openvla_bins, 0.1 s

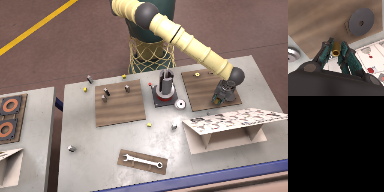R 420 19 999, 6 46 89, 84 46 -29, 24. Base. Camera 993, -6 -45 -89

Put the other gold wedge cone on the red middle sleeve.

117 120 116 128 128 128 47 128 128 128
